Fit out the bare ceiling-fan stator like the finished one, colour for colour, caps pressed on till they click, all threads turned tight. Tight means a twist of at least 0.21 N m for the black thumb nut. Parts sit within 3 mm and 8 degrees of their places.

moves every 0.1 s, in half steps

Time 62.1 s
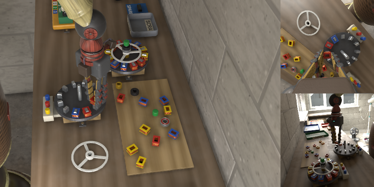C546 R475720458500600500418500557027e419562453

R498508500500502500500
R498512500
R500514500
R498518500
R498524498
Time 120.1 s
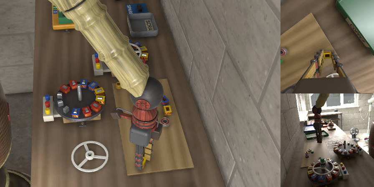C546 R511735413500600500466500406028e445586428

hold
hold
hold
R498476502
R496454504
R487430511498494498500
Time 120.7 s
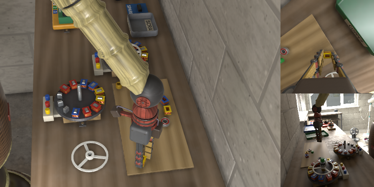C546 R511732413500600500466500406027e443583428

R469422523500486500500
R447426543500468500500
R430436557500452502500
R418446568500440502500
R416450570500436502500
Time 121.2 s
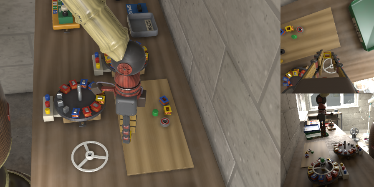C546 R498715424501600499496500400027e429567436

R414454569502434502500
R414458569502434502500
R412462571502434502500
R412466573500434502500
R410470575500432502500
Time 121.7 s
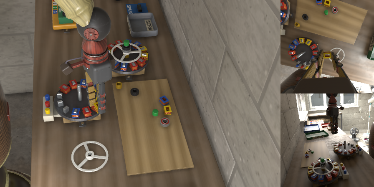C546 R477705442501600499551499414027e410555445

R410476575502432502500
R410486575502434502500
R410496573502434502500
R410514571502434502500
R416532568502434502500
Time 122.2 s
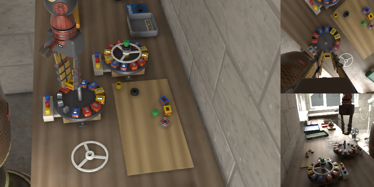C546 R455703461500600499590499456027e394549452

R434552553502442502500
R454566537502452500500
R474564519502470500500
R487552507502484500500
R494528499502494500500
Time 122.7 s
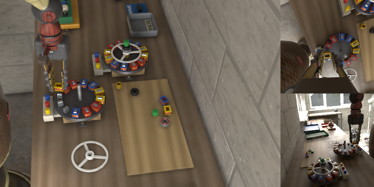C546 R445718470500600499600500490027e400555458

R496510498
hold
hold
hold
hold
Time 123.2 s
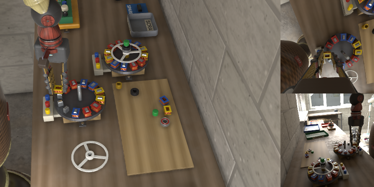C546 R444719470500600500600500491027e401555458

hold
hold
R500498496
R501498494
hold
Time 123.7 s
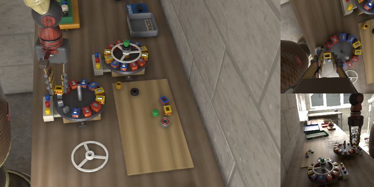C546 R445719469500600500600500491027e402556458

hold
hold
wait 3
R498502498
R498508498
R498512498
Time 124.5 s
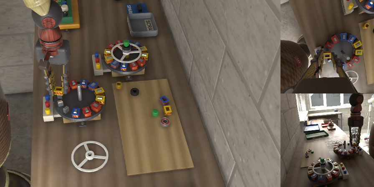C546 R445720469500600500600500491027e403556458

R498514498
R498518498
R498522498
R498518498
R498510498500500500510
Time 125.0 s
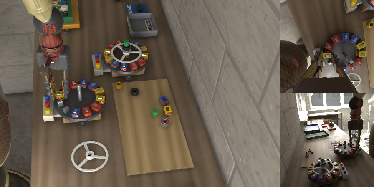C546 R445726469500600500600500491027e407559459

R498502498500500500506
hold
hold
hold
hold
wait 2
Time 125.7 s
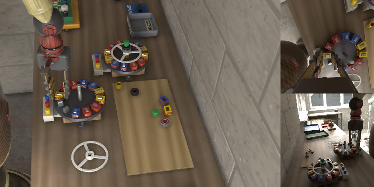C546 R445726469500600500600500491034e408560459

R498478498
R500456498
R506428499500506500500
R514416499500514500500
R542416502500522500500
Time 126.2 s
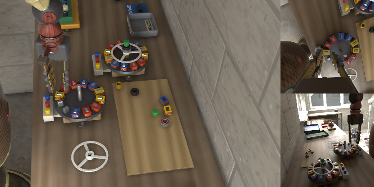C546 R446714469500600500599500487034e398553457

R568430505500528500500
R594456508500532500500
R606482507500532502500
R608506507500530502500
R606516507500530500500
